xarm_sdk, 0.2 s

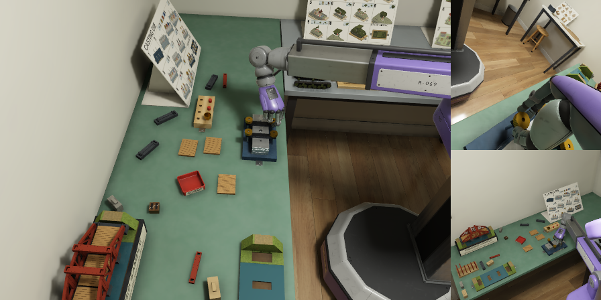R 637 -141 78, 0 -1 -100, -45 89 0, 20, tips 15 29 122, 24 65 123, 7 65 123, -8 31 78, -18 32 70. Base. Camera 758 807 975, 3 -66 -75, -100 -7 2
arm.set_servo_cartesian([637.0, -141.3, 78.3, -179.7, -0.4, -153.0])
arm.set_gripper_position(183)
arm.move_thumb(15.1, 29.5, 121.8)
arm.move_index(23.9, 64.6, 123.0)
arm.move_middle(6.6, 64.6, 122.7)
arm.move_ring(-8.3, 31.2, 78.0)
arm.move_little(-18.1, 32.4, 70.0)
base.move(0.0, 0.0, 0.0)

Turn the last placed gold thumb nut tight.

arm.set_servo_cartesian([637.0, -142.9, 78.0, -179.9, 0.1, -183.7])
arm.set_gripper_position(22)
arm.move_thumb(16.9, 45.1, 115.9)
arm.move_index(22.4, 55.7, 120.5)
arm.move_middle(5.5, 58.0, 119.7)
arm.move_ring(-8.3, 30.2, 74.3)
arm.move_little(-16.9, 31.5, 66.4)
base.move(-0.1, 0.0, 0.0)
